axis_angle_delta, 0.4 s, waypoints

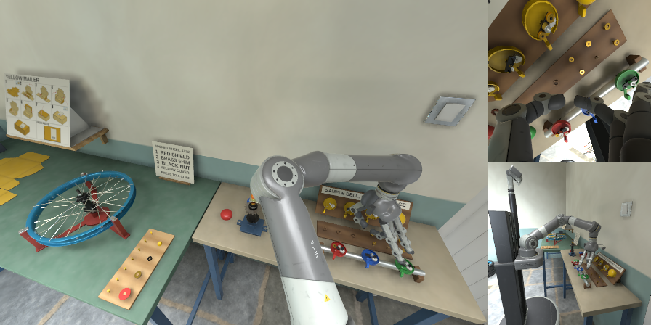R 526 -183 90, -7 -5 -100, -74 -67 9, 13, tips 0 -19 158, 30 120 161, 0 17 161, -30 124 157. Base. Camera 24 175 734, 76 17 -62, 22 -98 0

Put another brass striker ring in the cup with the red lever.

position: 3.2 -4.9 -2.6; rotation: -0.02 -0.03 1.00 18.6; gripper: 1.4; thumb: 0.0 0.0 0.0; index: 0.0 0.2 -0.2; middle: 0.0 0.0 0.0; ring: 0.0 0.0 0.0
base: 0.0 0.0 0.0
